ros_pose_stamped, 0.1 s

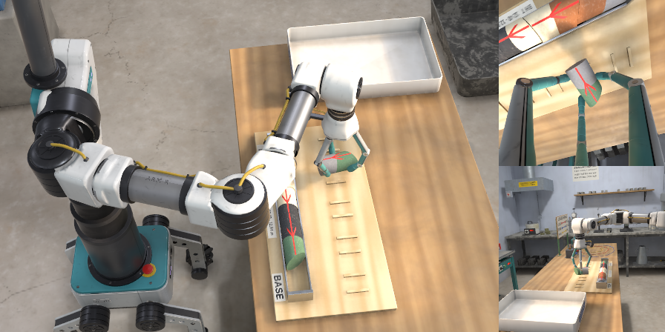R 641 -47 874, 1 1 -100, 76 65 1, 54, tips 0 -32 198, 32 18 200, -27 15 198. Camera 470 -1030 2228, -3 59 -80, 100 -3 -6
pose: {position: {x: 0.6409, y: -0.0468, z: 0.8743}, orientation: {x: 0.416, y: 0.910, z: 0.005, w: 0.002}}
gripper: {position: 0.0541}
thumb: {thumb_x: 0.0000, thumb_y: -0.0324, thumb_z: 0.1983}
index: {index_x: 0.0325, index_y: 0.0184, index_z: 0.2002}
middle: {middle_x: -0.0269, middle_y: 0.0148, middle_z: 0.1984}

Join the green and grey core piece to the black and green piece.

pose: {position: {x: 0.6301, y: -0.0732, z: 0.8980}, orientation: {x: 0.315, y: 0.949, z: 0.001, w: 0.002}}
gripper: {position: 0.0358}
thumb: {thumb_x: 0.0000, thumb_y: -0.0211, thumb_z: 0.1961}
index: {index_x: 0.0069, index_y: 0.0036, index_z: 0.1933}
middle: {middle_x: -0.0135, middle_y: 0.0076, middle_z: 0.1947}
